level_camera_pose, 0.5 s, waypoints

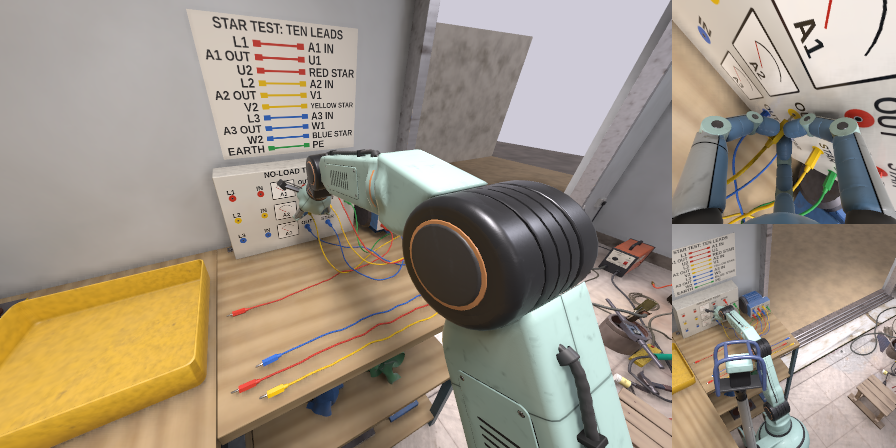R -88 320 630, -27 70 66, 66 -35 66, 8, tips 0 -14 132, 7 4 132, -12 7 132. Base. Head -24 30. Camera 1307, 0 51 86, 100 0 0
R478580407473570566566465566008t500500500i500500500m500500500 B500500500 E500500

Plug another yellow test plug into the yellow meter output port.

R478580408472570566567465566000t500503498i499500500m502496497
